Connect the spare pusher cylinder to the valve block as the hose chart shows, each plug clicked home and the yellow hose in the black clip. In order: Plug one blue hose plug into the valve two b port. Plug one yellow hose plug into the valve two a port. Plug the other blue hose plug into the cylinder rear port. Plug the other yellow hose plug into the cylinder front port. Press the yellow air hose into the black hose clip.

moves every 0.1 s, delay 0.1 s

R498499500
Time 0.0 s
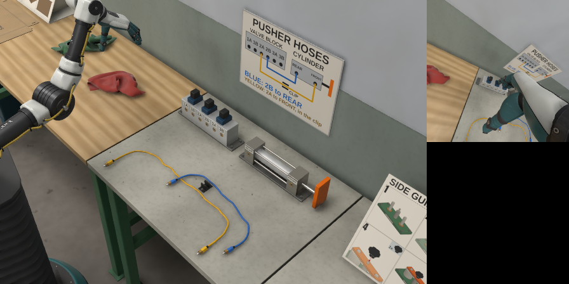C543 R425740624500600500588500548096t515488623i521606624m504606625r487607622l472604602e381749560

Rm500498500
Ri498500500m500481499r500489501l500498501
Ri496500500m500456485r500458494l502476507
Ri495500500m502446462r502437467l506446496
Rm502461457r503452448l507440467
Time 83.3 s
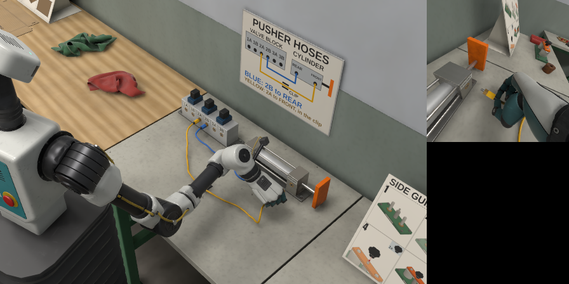C543 R552831531525594524568501426000t517537606i519552608m507545563r489543556l478542551e462792483

R504502504t502515491i503485489m500501498
R501500502t502513492i503486490m500500499
Rl501500500
Rm500500501r500499501l501499501
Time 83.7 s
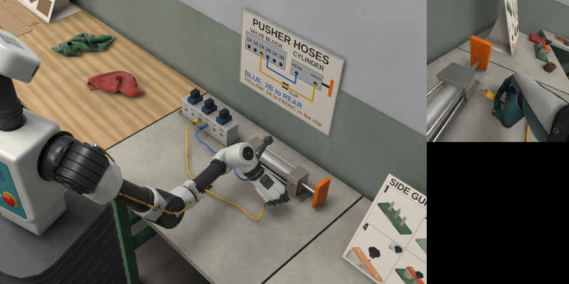C543 R554833533525594523566500425000t517536607i519552609m507546561r490544555l478543550e463789488

R499498500
hold
hold
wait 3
R498497498
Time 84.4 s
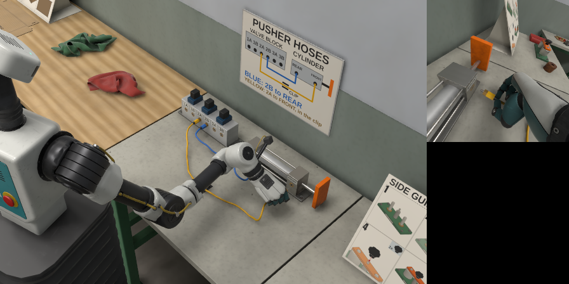C543 R554833533526594523566500425000t517536607i519552609m507546562r490543556l478542551e463789489

hold
R499498499
hold
hold
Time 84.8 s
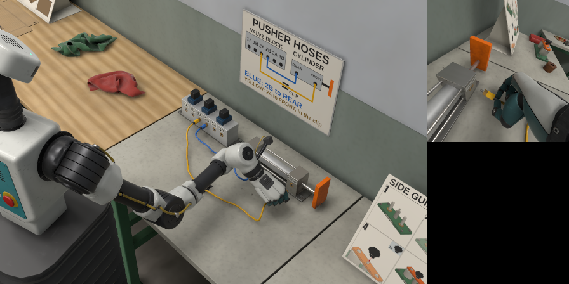C543 R554833533525594523566500425000t517536607i519552609m507546562r490543556l478542551e463790488

hold
R502496502498494501500
R506495505497489503500
R507495506498491502500
R506497506
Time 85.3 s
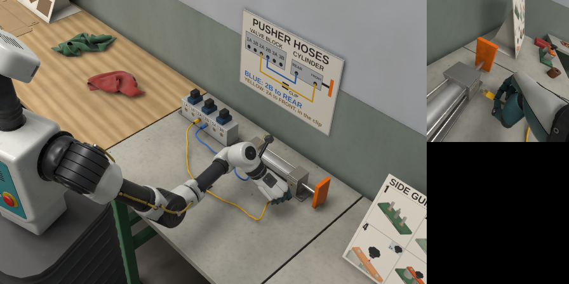C543 R556832534521595522573500432000t517536607i519552609m507546562r490543556l478542551e465789488

R504498505
R503498505500500500500
R502498504
R502497505
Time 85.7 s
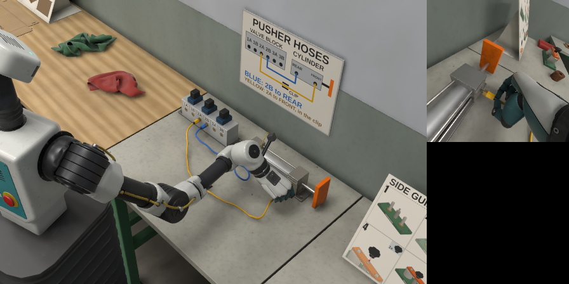C543 R558832536520595522574500433000t517536607i519552609m507546562r490543556l478542551e466787491

R503496506t502515491i503485489
R504496508t503518489i504483487
R505496509t503520487i504481484
R506496509t504523485i505479482
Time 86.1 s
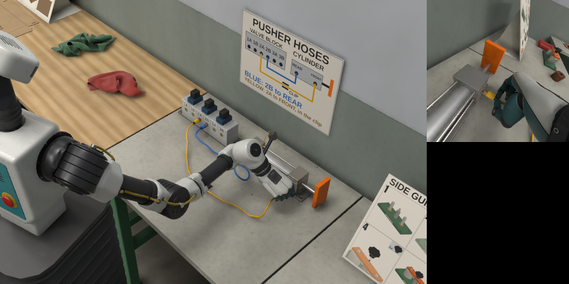C543 R559832537520596522574500432000t517536606i519552609m507546562r490543556l478542551e467785493

R507495510t504525483i506477480
R508495510t505527480i507475477
R507496509
hold
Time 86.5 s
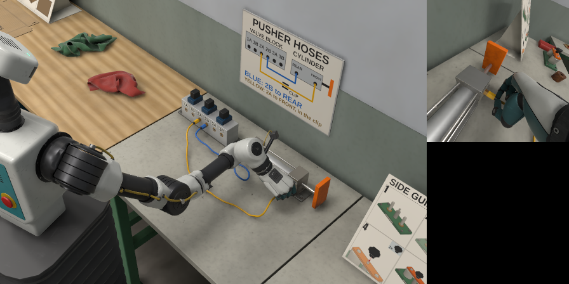C543 R560832538520596522574500432000t517537606i519552609m507546562r490543556l478542551e468783496

hold
R500496503
R497497498
R496499497
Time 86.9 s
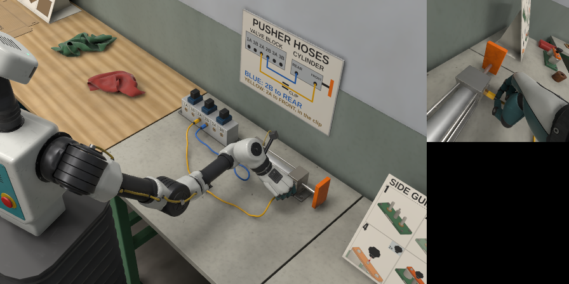C543 R560832538520595523574500433000t517537607i519552609m507546562r490543556l478542551e468783495

hold
Rt504524482i506476479
Rt505526480i507475477
hold
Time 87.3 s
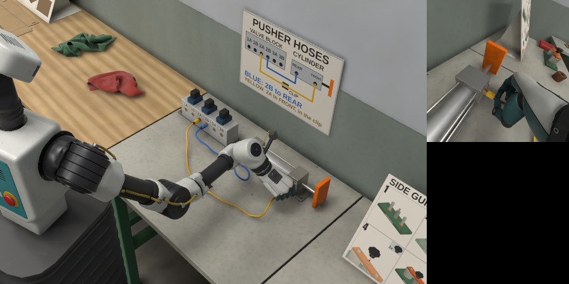C543 R560832538520595523574500433000t517537607i519552609m507546562r490543556l478542551e467785493

hold
R498498500t505524483i506477480m500499501r500500501l500500501
R499498502t503514491i503489490m500499505r500498503l501499503
R499498502t501500498i500504497m499498509r500499505l501498507
Rt501495500i499510499m499499506r500499505l500498505
